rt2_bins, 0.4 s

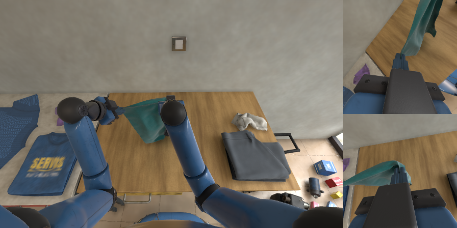R 557 3 1147, 74 5 -67, 6 -100 -1, 3. L 520 213 1149, 60 -28 -75, -75 -53 -40, 2. Base. Head 0 52. Camera 109 -4 1652, 62 0 -79, 0 -100 0

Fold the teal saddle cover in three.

0 128 128 128 128 128 128 241 128 128 128 128 128 128 255 128 129 128 128 128
